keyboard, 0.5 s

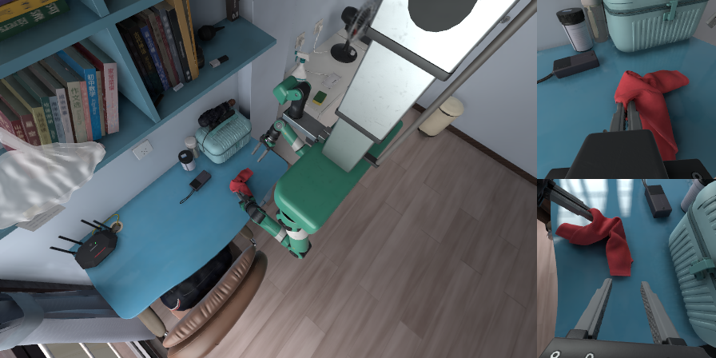R 34 1232 720, -48 81 -34, -59 -1 81, 46. L -59 1291 519, -45 55 70, 84 0 54, 3. Base. Camera 2092, 8 90 43, 100 -8 0

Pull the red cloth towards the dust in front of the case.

R> a32 f54 s23 q8 l1 L> x3
